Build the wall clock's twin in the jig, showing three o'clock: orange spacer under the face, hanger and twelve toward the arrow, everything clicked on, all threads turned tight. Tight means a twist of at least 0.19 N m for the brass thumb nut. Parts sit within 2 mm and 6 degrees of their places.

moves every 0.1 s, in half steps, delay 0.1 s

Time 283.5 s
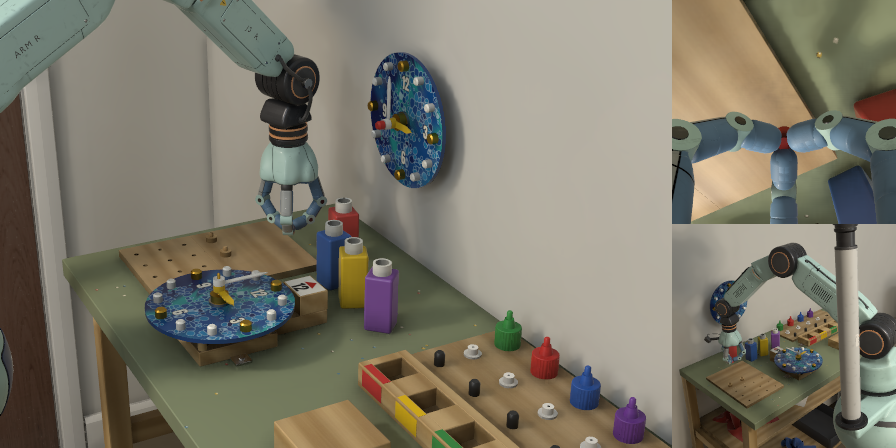C524 R483684654500600500583500445006t500489633i510506633m490506633e433568609

R489426465
R482432439
R477444419
R472458410
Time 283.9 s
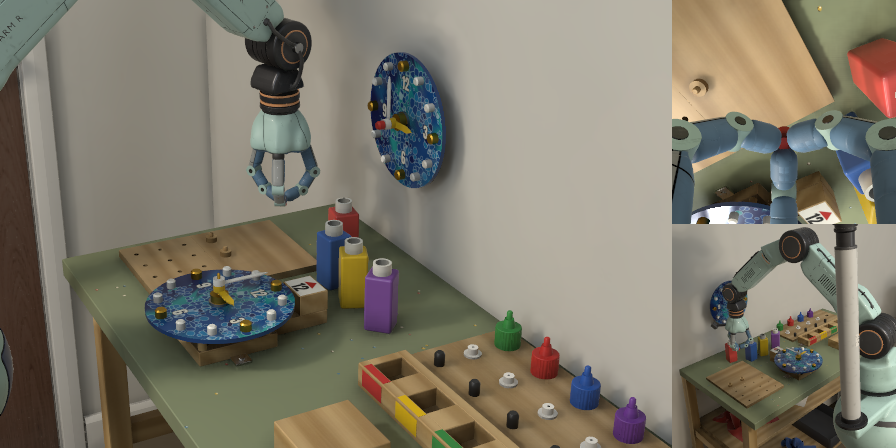C524 R480669644501600500583500445006t500489633i510506633m490506633e427555601

R472468406
R471474404
R470480402
R470486402
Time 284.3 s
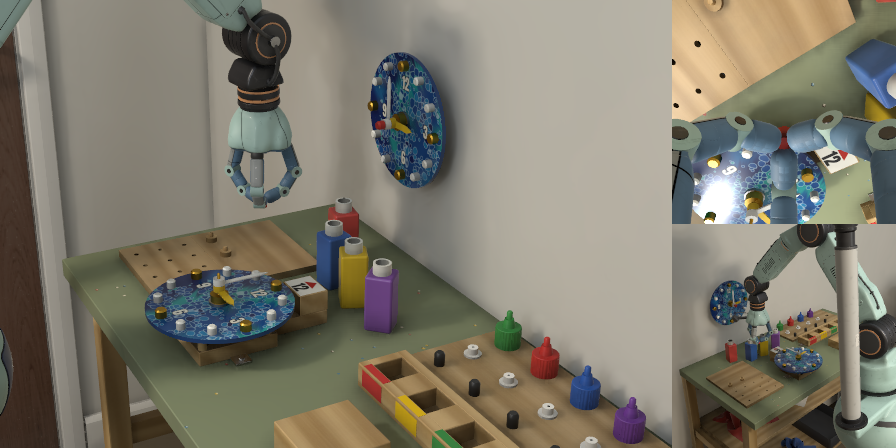C524 R473662624501600501583500445006t500489633i510506633m490506633e420542588

R470492402
R469496400
R470502402
R474508409
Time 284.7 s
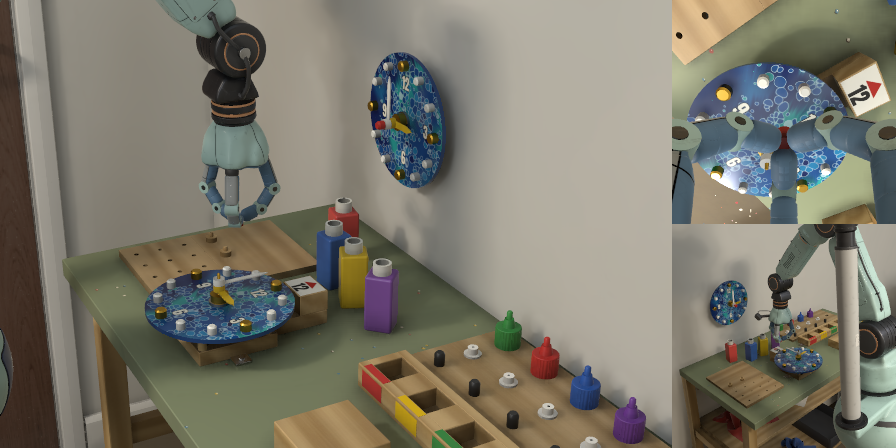C524 R466660603500600501583500445006t500489633i510506633m490506633e413535578

R478514425
R484520447
R490528466
R497530486
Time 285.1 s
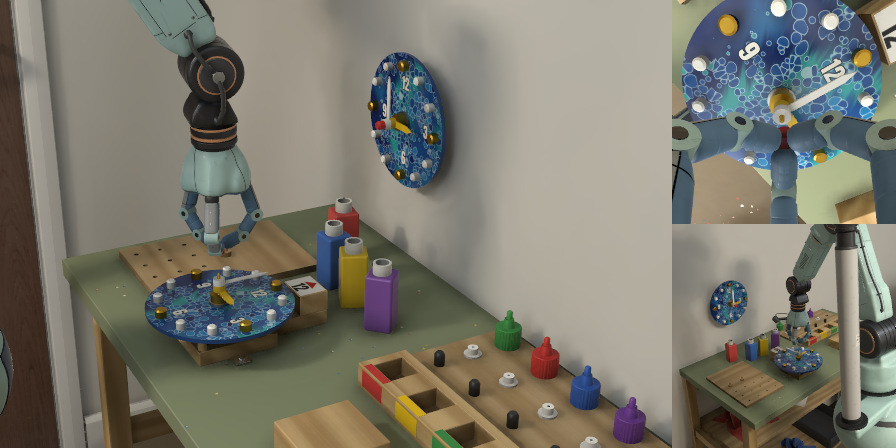C524 R461664588500600501583500445006t500489633i510506633m490506633e411532572

R499524498
hold
hold
hold
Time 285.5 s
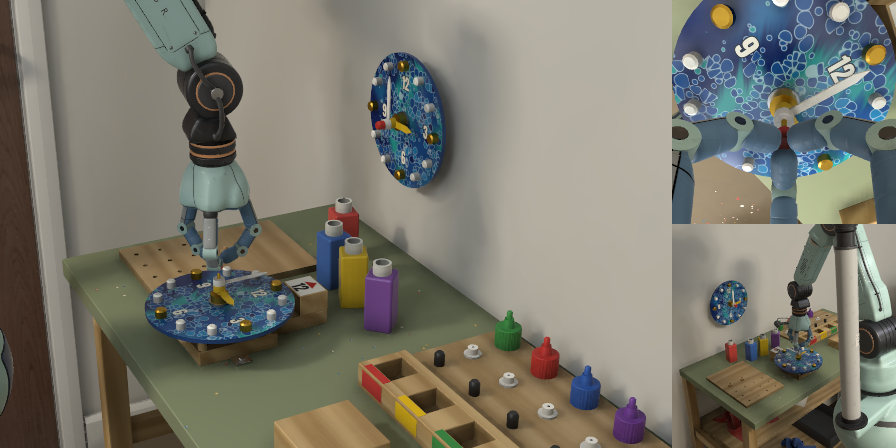C524 R461668587500600500583500445006t500489633i510506633m490506633e414534572

R501506497t500514490i481490483m518489484
R501512497t500521482i473485470m526484471
R501512497t500523479i471484465m528483466
R500508500t500523478i471483464
